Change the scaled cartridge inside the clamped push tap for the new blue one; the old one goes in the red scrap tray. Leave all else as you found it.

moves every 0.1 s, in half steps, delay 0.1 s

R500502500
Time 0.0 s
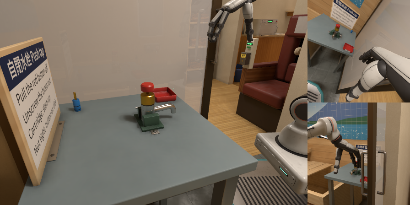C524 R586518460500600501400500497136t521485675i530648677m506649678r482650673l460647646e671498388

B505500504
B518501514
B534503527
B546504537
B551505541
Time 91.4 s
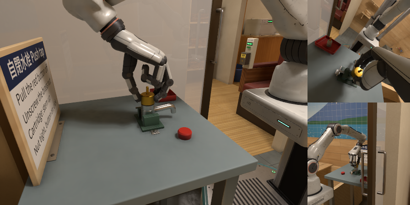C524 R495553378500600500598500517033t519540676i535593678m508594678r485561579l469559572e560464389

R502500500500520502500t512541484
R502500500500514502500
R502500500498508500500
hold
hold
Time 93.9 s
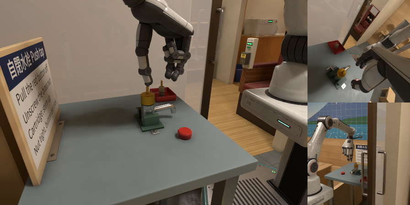C524 R509536367499600500574501567060t521526676i534607678m509607678r486557594l470555584e580449382

R568532448500476498500
R555554459500474498500
R536572475500474498500
R519582488498476498500
R506580498498480500500
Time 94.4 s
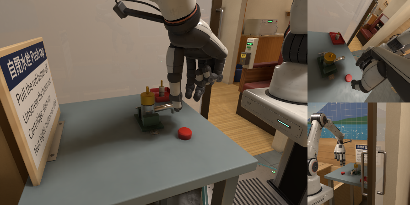C524 R522552357500600500556500583060t521526676i534607678m509607678r486557594l470555585e586447377

R502564500498484500500
R502540502498490500500
R500516502
hold
R500500502500500500500
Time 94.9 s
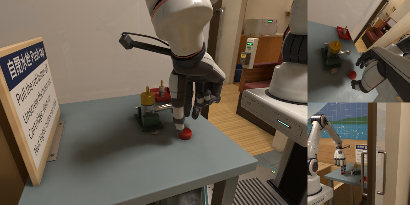C524 R522561357500600500549500587060t521526676i534607678m509607678r486557594l470555585e585448376

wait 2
R500520502t500503500i500497500m500497500
R500540502t500505500i500495500m500495500
R502548502i500495500m500495500
R502542502t500504500i500495500m500495500
R500526500t500503500
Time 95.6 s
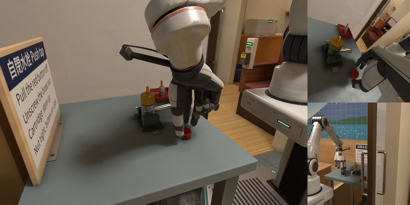C524 R522570357500600500549500587050t521530676i534601678m509602678r486557594l470555585e582451374

Rt500499500i500499500m501500500
Rt500507499i500496499m500496499r500501498l500500499
R502500502t500501500i500498500m500498500r500501500l500501500
Rt500506500i500493500m500492500l500500501
Rt500509501i500490501m500489501r500500501l500500501
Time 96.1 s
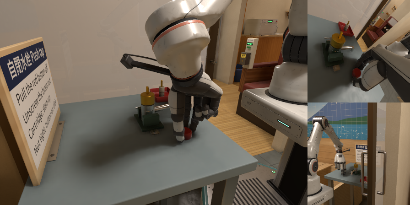C524 R522571357500600500549500587042t521535676i534597678m509598678r486558593l470556584e581451373

Rt500510500i500496500m500495500
Rt500498500i500501500
Rt501511497i499493498m500494497r500500498l501500498
Rt502522493i498486496m499488495r500500496l501501496
Rt503531490i498483495m499485494r500500496
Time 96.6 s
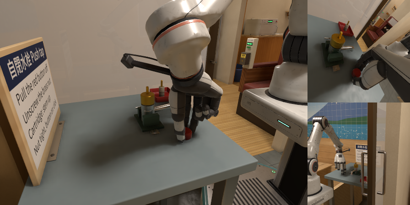C524 R522571357500600500549500587032t521538677i534592678m509591678r486557593l470555584e581451373

Rr500500496l501501496
Rt503530491i497483495m500485495r500500496l501501497
Rr500500496l501501497
Rr500501496l500501497
hold
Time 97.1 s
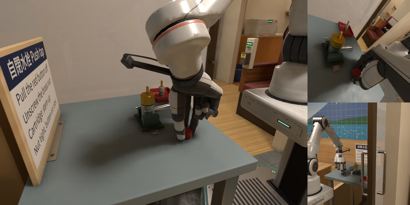C524 R522571357500600500549500587030t522540676i534591678m509590678r486558586l470558577e581451373

R500498500t502530490r500501496l500501497
R500478500500496500500
R500452500500490500500r499501496l500501497
R500428500500484500500
R500416502500482500500
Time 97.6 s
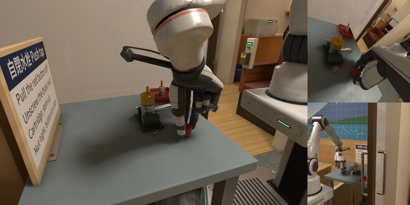C524 R522564357500600500544500590030t522540676i534591678m509590678r486559581l469559573e586447376

R500410502500482500500r500502499
R498410502502480500500
R489414507502474500500
R475420518500464500500
R455448538500450498500
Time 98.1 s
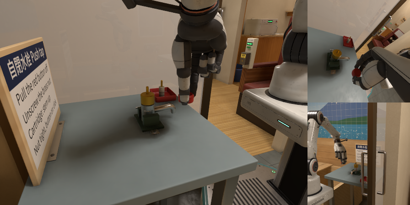C524 R520539358500600499524501597030t522540676i534591678m509590678r486560580l469559573e597440382

R434474555502438500500
R425496562502432500500
R423502562500434502500
R432508556500442502500
R443510545500452504500
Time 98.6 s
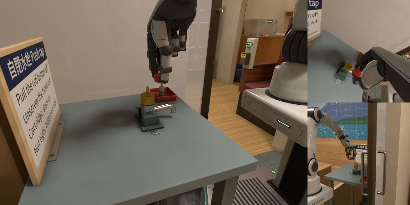C524 R502534373502600500467501594030t522540676i534591678m509590678r486560580l469559573e603437391

R466522527500470504500
R485530513500486504500
R496524504
hold
hold
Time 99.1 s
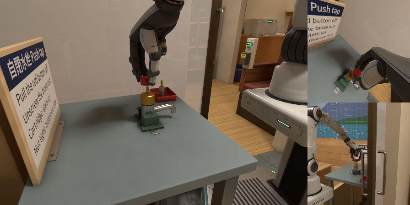C524 R495538378500600500449500586030t522540676i534591678m509590678r486560580l469559573e603437392

hold
R502510500
R502516498
R502520498
R502520500
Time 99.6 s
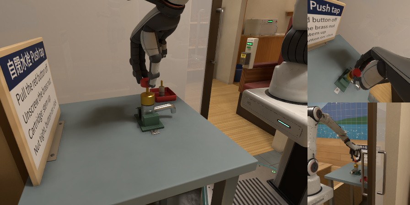C524 R495540378500600500449500586030t522540676i534591678m509590678r486560580l469559573e602437392

hold
hold
R500502500
hold
R502504500t502534488i497481493m499483492
R502514500t503540485i497478492m499480490
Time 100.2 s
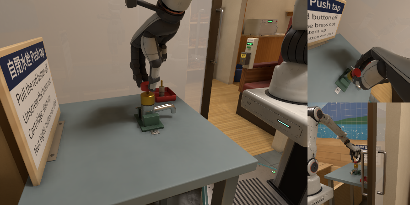C524 R495543378500600500449500586029t521540676i534591678m509590678r486560580l469559573e602437392

R500524498t503541484i497477492m499479490
R502534498t504542484
R502542500t506542484
R502542500
R502538500t505532489i497484495m500484494
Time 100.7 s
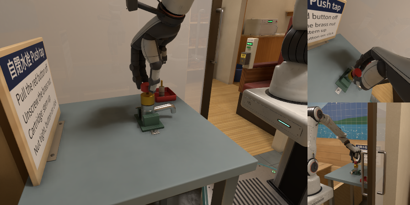C524 R495545378499600500449499586028t519540676i535589677m507590676r486560580l469559573e601437391

R504520500t502512497i499495499m500495499
R504506500t501500500i500501501m500501501
R502500498t500499500i500502500m500501501
R502498500t500501500i499500500
Rt500501500i499500500
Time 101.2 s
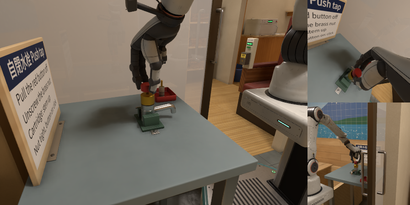C524 R495544378500600501449499586033t519538676i535592678m507592677r486560580l469559573e601437392

Rt500497499i500503499m500503499
Rt501494500i499508500m501507500r500497504l500500503
Ri499509499m502508500r500497509l500499505
Rt501498501i499505500m501504501r500500507l501496506
Ri499500500r500499504l501497506
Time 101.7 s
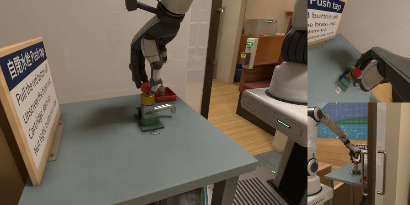C524 R495544378500600500449500586046t520533676i534600677m509600677r486557586l469558577e601437392

Rt501501500r500500503l500500504
Rt501501500r500500503l500501504
Rr500500503l501500503
Rr500500503
Rt500502500i500498500m500497500r500499503l501499501
